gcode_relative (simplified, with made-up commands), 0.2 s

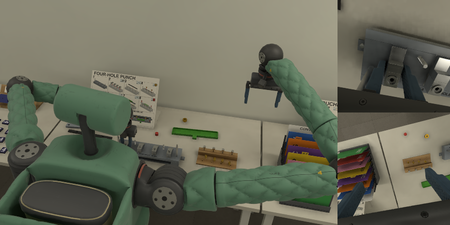R 556 -526 512, 0 0 -100, 0 100 0, 110. L 678 113 54, -1 0 -100, 0 -100 0, 31. Base. Camera -670 -395 1296, 79 16 -59, 21 -98 2

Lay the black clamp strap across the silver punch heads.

T2 G91 G1 X0.3 Y0.3 Z5.8
